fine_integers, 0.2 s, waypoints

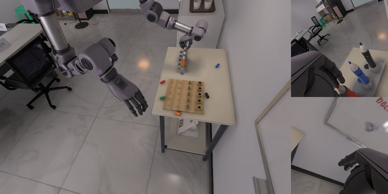R 380 -280 357, 0 0 -100, 100 0 0, 96, tips 15 -12 123, 26 105 124, 5 106 125, -16 106 122, -40 102 103. L 347 478 133, 0 0 -100, 97 -24 0, 20, tips 15 -29 124, 22 -64 125, 5 -64 125, -11 -40 66, -27 -37 60. Base. Camera 658 -564 849, -38 51 -77, 87 49 -10
37992,-28018,35701,22215,22188,-44,9600,1501,-1206,12306,2592,10543,12444,500,10633,12532,-1610,10619,12174,-3973,10203,10318,34738,47813,13300,-24681,-19361,23,1958,1456,-2943,12397,2199,-6406,12493,500,-6398,12532,-1133,-4035,6617,-2699,-3736,5959,0,0,0

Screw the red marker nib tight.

37980,-28025,35648,22347,22027,-84,9600,1499,-1201,12307,2591,10539,12445,500,10631,12533,-1610,10615,12175,-3972,10200,10320,34738,47813,13300,-24771,-19291,-10,1512,1456,-3344,12397,2199,-6106,12493,500,-5898,12532,-1134,-4035,6626,-2728,-3733,5910,-2,-17,1
